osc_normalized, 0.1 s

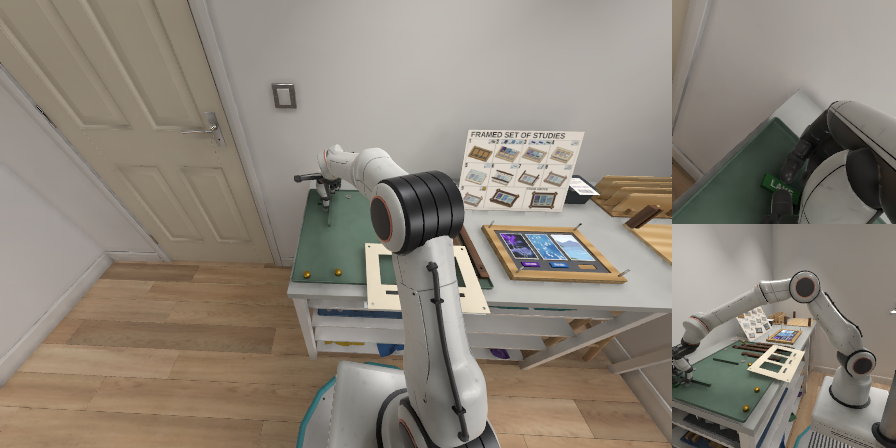R 734 324 6, -1 -1 -100, 95 31 -1, 1, tips 24 49 155, 26 81 157, 9 62 104, -14 57 93, -30 56 84. Base. Camera 22 169 609, 70 10 -71, 15 -99 0

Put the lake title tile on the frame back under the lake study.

[0.000, -0.001, 0.024, 0.000, 0.000, 0.000, 0.99, 0.000, 0.000, 0.000, 0.003, -0.007, -0.003, 0.000, 0.003, -0.007, 0.000, 0.000, 0.000, 0.000, 0.000, 0.000, 0.000, 0.000, 0.000]
